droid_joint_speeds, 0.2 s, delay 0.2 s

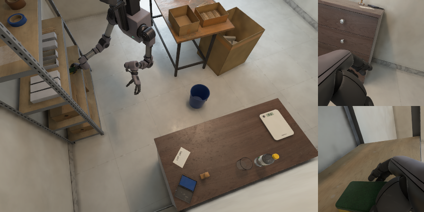R joints 25 14 59 131 61 -37, 615 -483 523, 71 -33 -62, -38 -92 5, 76, tips 15 1 125, 25 92 125, 5 93 125, -11 40 66, -27 38 59. L joints 0 -2 132 -35 -87 91, 448 362 765, 71 -7 -70, -4 -100 5, 96, tips 15 12 123, 26 -105 124, 5 -106 125, -16 -106 122, -40 -102 103. Torso joints 209. Base. Camera 911 1118 2093, -34 -31 -89, -66 76 -1

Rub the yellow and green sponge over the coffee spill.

[-0.19, 0.05, 0.48, 0.17, 0.21, -0.23, 0.11, -0.001, -0.031, 0.003, 0.004, 0.031, 0.003, 0.000, 0.027, 0.002, 0.000, 0.000, 0.000, 0.000, 0.000, 0.000, -0.01, -0.01, 0.00, -0.01, 0.00, -0.01, 0.00, 0.000, 0.000, 0.000, 0.000, 0.000, 0.000, 0.000, 0.000, 0.000, 0.000, 0.000, 0.000, 0.000, 0.000, 0.000, 0.000, 0.000, 0.000, 0.00]
